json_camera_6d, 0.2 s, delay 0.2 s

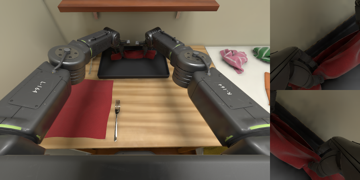R 64 -238 759, -7 58 81, -3 -82 58, 0, tips 16 37 103, 19 50 106, 3 49 105, -11 45 102, -23 46 92. L -82 -236 758, 14 59 80, 0 81 -59, 5, tips 14 -29 105, 18 -47 105, 4 -47 104, -10 -47 102, -23 -45 92. Base. Head 0 57. Camera 1390, 0 -54 -84
{"right": {"position": [0.064, -0.238, 0.759], "rotation": [-0.997, -0.019, -0.077, -0.029, -0.817, 0.576], "gripper": 0.000, "thumb": [0.016, 0.037, 0.103], "index": [0.019, 0.050, 0.106], "middle": [0.003, 0.049, 0.105], "ring": [-0.011, 0.045, 0.102], "little": [-0.023, 0.046, 0.092]}, "left": {"position": [-0.082, -0.236, 0.758], "rotation": [0.991, -0.084, -0.108, 0.004, 0.806, -0.593], "gripper": 0.005, "thumb": [0.014, -0.029, 0.105], "index": [0.018, -0.047, 0.105], "middle": [0.004, -0.047, 0.104], "ring": [-0.010, -0.047, 0.102], "little": [-0.023, -0.045, 0.092]}, "base": [0.000, 0.000, 0.000], "head": [-0.001, 0.999]}

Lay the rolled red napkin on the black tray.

{"right": {"position": [0.064, -0.244, 0.760], "rotation": [-0.997, -0.014, -0.075, -0.028, -0.841, 0.540], "gripper": 0.018, "thumb": [0.012, 0.021, 0.104], "index": [0.017, 0.056, 0.105], "middle": [0.003, 0.056, 0.105], "ring": [-0.011, 0.057, 0.102], "little": [-0.023, 0.058, 0.092]}, "left": {"position": [-0.083, -0.242, 0.760], "rotation": [0.990, -0.079, -0.113, 0.004, 0.833, -0.553], "gripper": 0.019, "thumb": [0.012, -0.021, 0.104], "index": [0.018, -0.058, 0.105], "middle": [0.004, -0.057, 0.105], "ring": [-0.010, -0.058, 0.102], "little": [-0.023, -0.059, 0.092]}, "base": [0.000, 0.000, 0.000], "head": [-0.001, 0.998]}
